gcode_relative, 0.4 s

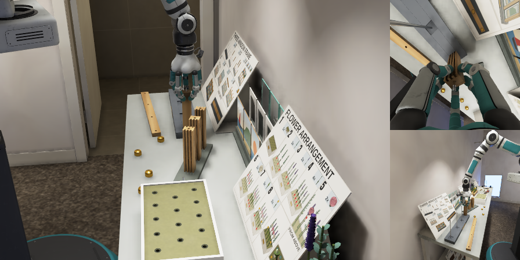R 574 -77 160, 1 0 -100, -38 -92 0, 29, tips 0 -19 147, 21 -5 150, 11 21 148, -14 20 150, -23 -7 150. Base. Camera -77 -1439 784, 40 80 -45, 89 -46 -2

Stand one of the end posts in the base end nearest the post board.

G91 G1 X-1.0 Y-0.1 Z-3.1 A-0.5 B0.9 C0.0 S14.1
